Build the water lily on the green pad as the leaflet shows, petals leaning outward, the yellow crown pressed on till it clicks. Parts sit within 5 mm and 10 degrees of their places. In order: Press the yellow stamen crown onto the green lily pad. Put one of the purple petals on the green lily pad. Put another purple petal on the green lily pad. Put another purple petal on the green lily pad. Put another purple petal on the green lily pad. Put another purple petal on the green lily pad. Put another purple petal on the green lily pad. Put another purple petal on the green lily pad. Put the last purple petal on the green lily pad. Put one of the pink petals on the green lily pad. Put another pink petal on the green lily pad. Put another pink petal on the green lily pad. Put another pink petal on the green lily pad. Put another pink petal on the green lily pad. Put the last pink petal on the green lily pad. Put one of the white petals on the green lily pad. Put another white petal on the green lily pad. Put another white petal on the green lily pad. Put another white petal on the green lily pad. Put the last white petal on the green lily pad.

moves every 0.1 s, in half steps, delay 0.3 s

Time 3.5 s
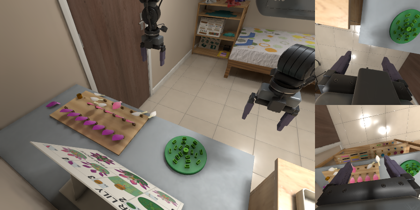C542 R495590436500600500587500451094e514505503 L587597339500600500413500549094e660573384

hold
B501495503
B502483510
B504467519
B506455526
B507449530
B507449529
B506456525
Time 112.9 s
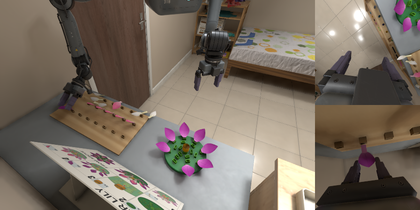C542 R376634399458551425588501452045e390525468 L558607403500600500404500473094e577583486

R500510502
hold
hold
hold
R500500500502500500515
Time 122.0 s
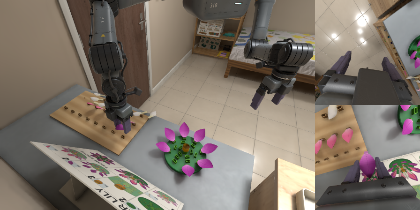C542 R468619349497600499579501438045e454522416 L611607371500600500404500474094e630583454

R606516444498512502500
R600520445497510503500
R582528455496508501500
R560536466498506500500
R534538480498504500500
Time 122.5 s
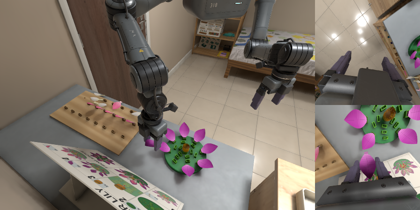C542 R498623334496600498571501430045e474527398 L611607371500600500404500474094e630583454

R517534492
R503524497
R500514498500500500500
hold
R500502500
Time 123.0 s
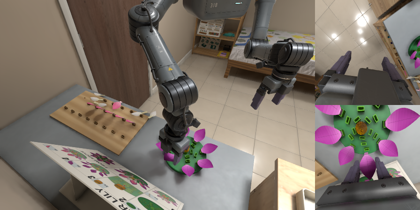C542 R513632326496600496568500426045e490534390 L611607371500600500404500474094e630583454

R500502500
hold
hold
hold
R500506502500502502500
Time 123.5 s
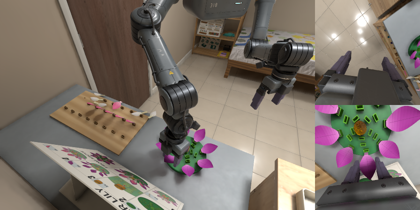C542 R513634326496600496568500426045e491535390 L611607371500600500404500474094e630583454

R503512503503504503500
R503516503
R502518502
R500518500
R500518500
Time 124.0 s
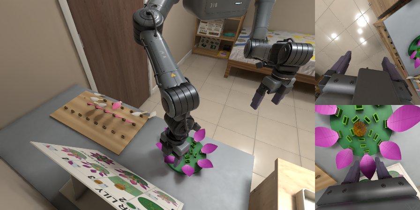C542 R513636326494600498566502425045e493536390 L611607371500600500404500474094e630583454

R500512500
hold
hold
R500500500500500500511
hold
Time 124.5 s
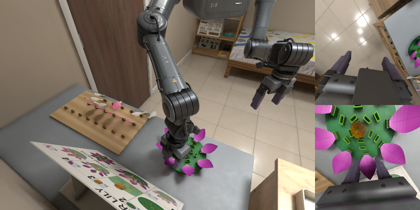C542 R513640326494600498566502425045e496538390 L611607371500600500404500474094e630583454

hold
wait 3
R498480502
R494460510
R479456525500496500500
R462464543502492500500
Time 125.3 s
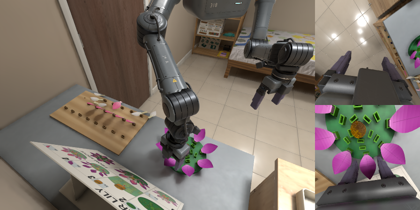C542 R513640326494600498566502425056e496538390 L611607371500600500404500474094e630583454

R443474564502488498500
R429484579503486497500
R423490587503484497500e404472566
R423492587503484495500
R423490585503484495500
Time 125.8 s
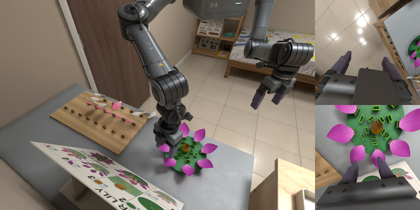C542 R506630335495600497571502429056e478532396 L611607371500600500404500474094e630583454

R423490585502484498500
R424490584502484498500
R428490582503486497500
R438492569502488498500
R449496556502490498500
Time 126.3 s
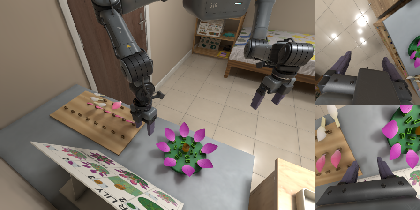C542 R484627359497600499581501441056e454525416 L611607371500600500404500474094e630583454

R466506540502492498500
R479512523
R490512510
R497510503500500500500
hold
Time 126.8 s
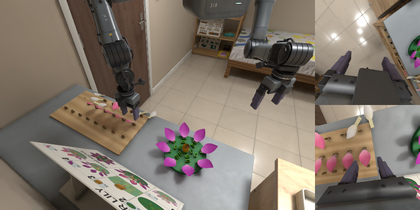C542 R468626376500600500587500450056e444517433 L611607371500600500404500474094e630583454

R500504500
hold
hold
hold
R500514500
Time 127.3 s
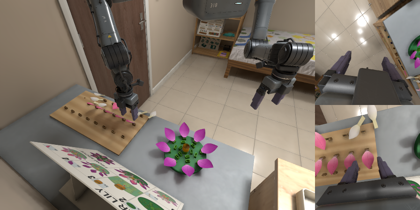C542 R467629377500600500587500450056e443518434 L611607371500600500404500474094e630583454

R500530498500498500497
R502534500
R502530500
R500528500500500500497
R500524500
